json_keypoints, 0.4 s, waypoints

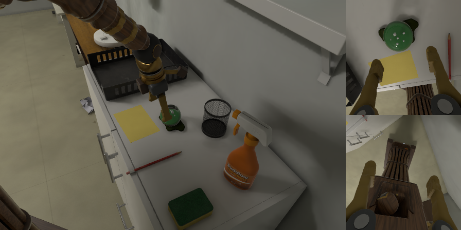R 365 12 399, 0 0 -100, 0 -100 0, 100. L 452 444 93, 10 12 -99, 71 -70 -2, 86. Camera 658 -87 600, -21 69 -69, 95 31 2
{"right": {"points": [365.0, 12.9, 519.5, 364.7, 72.3, 399.2, 364.8, -47.7, 399.8]}, "left": {"points": [440.2, 428.9, 211.6, 489.7, 406.4, 92.3, 414.7, 480.9, 94.0]}}

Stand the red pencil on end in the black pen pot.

{"right": {"points": [364.9, 12.2, 519.5, 364.8, 71.9, 399.3, 364.9, -48.1, 399.6]}, "left": {"points": [430.4, 286.0, 177.4, 445.8, 275.9, 57.3, 419.1, 302.6, 57.5]}}
